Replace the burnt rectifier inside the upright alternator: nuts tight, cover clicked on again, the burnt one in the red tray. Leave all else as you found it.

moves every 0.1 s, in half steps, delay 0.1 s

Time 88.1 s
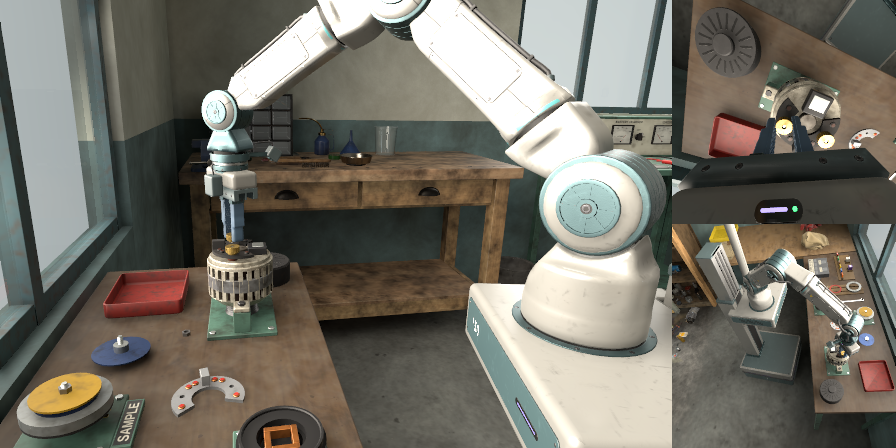C516 R454570463501600500570500429022e526468434

R499500498498376501500
R501500497500376500500
R501502497500374500500
R501502497500374500500
R503502498499374498500
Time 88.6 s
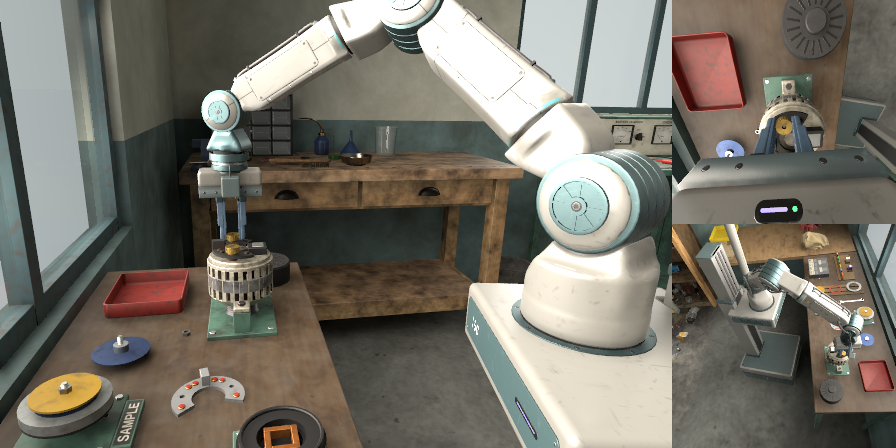C516 R454569463500600501590500543022e531472444

R503502498499374498500
R503502498499382498500
R503502498499424498500
R503502498499470498500
hold
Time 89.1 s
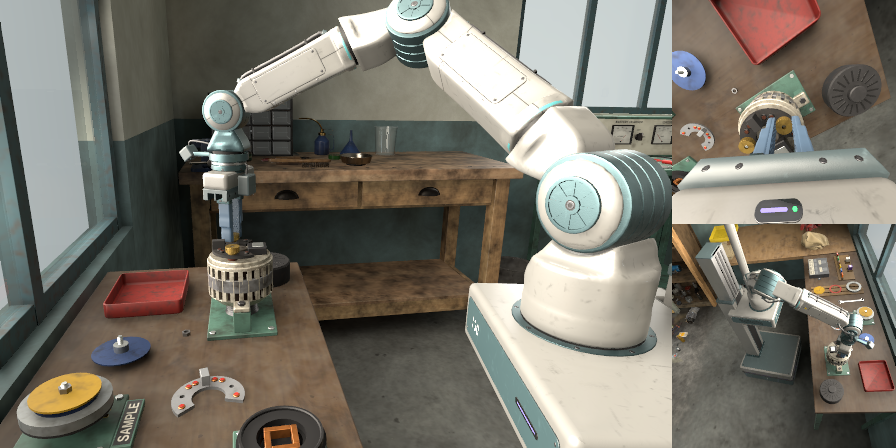C516 R453569462500600500523500597022e534476450

hold
R504502499499516498511
R504502499499536498500e498498497
R502500499500572500500
R502500499500606500500
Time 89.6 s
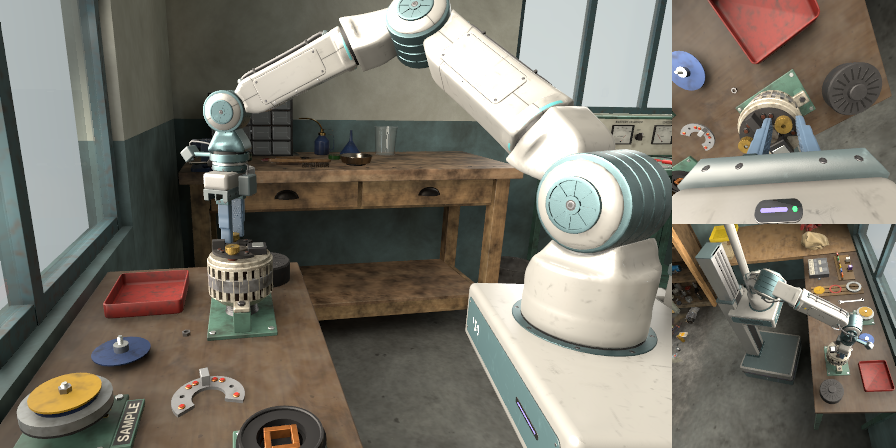C516 R454570462500600500533500594033e534476450

R500498500500622500500
R500500500500626500500
R498500501500626500500
R500500500500626500500
R500498500500626500500
